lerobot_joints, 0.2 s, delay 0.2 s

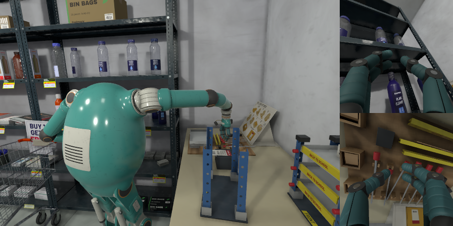R joints 81 62 -91 47 110 -64 -40, 592 -468 78, 12 3 -99, 77 63 11, 21, tips 0 -20 145, 12 18 146, -12 18 147. L joints -14 47 -22 128 36 63 51, 287 250 322, 50 -26 83, -5 -96 -27, 15, tips 0 17 145, 12 -15 146, -12 -15 146. Torso joints 481. Base. Camera -691 -736 539, 86 47 -21, 47 -88 -3
{"right_j1.pos": 80.9, "right_j2.pos": 61.6, "right_j3.pos": -90.8, "right_j4.pos": 46.9, "right_j5.pos": 109.7, "right_j6.pos": -64.3, "right_j7.pos": -40.1, "right_grip.pos": 17, "right_thumb_x.pos": 0.0, "right_thumb_y.pos": -20.1, "right_thumb_z.pos": 145.1, "right_index_x.pos": 11.5, "right_index_y.pos": 18.1, "right_index_z.pos": 146.3, "right_middle_x.pos": -11.5, "right_middle_y.pos": 18.3, "right_middle_z.pos": 146.5, "left_j1.pos": -14.4, "left_j2.pos": 47.3, "left_j3.pos": -21.6, "left_j4.pos": 127.5, "left_j5.pos": 36.0, "left_j6.pos": 62.6, "left_j7.pos": 51.3, "left_grip.pos": 12, "left_thumb_x.pos": 0.0, "left_thumb_y.pos": 16.8, "left_thumb_z.pos": 145.2, "left_index_x.pos": 11.5, "left_index_y.pos": -15.5, "left_index_z.pos": 146.3, "left_middle_x.pos": -11.5, "left_middle_y.pos": -15.5, "left_middle_z.pos": 146.3, "t1.pos": 480.6, "forward.pos": 0.0, "left.pos": 0.0, "turn_left.pos": 0.0}

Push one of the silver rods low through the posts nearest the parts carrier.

{"right_j1.pos": 79.9, "right_j2.pos": 69.2, "right_j3.pos": -93.8, "right_j4.pos": 62.3, "right_j5.pos": 108.2, "right_j6.pos": -47.3, "right_j7.pos": -19.2, "right_grip.pos": 6, "right_thumb_x.pos": 0.0, "right_thumb_y.pos": -14.7, "right_thumb_z.pos": 143.7, "right_index_x.pos": 11.5, "right_index_y.pos": 14.3, "right_index_z.pos": 145.4, "right_middle_x.pos": -11.5, "right_middle_y.pos": 14.5, "right_middle_z.pos": 145.7, "left_j1.pos": -14.3, "left_j2.pos": 47.3, "left_j3.pos": -21.6, "left_j4.pos": 127.6, "left_j5.pos": 36.0, "left_j6.pos": 62.6, "left_j7.pos": 51.3, "left_grip.pos": 12, "left_thumb_x.pos": 0.0, "left_thumb_y.pos": 16.7, "left_thumb_z.pos": 145.2, "left_index_x.pos": 11.5, "left_index_y.pos": -15.8, "left_index_z.pos": 146.4, "left_middle_x.pos": -11.5, "left_middle_y.pos": -15.8, "left_middle_z.pos": 146.4, "t1.pos": 480.3, "forward.pos": -0.1, "left.pos": 0.0, "turn_left.pos": 0.0}
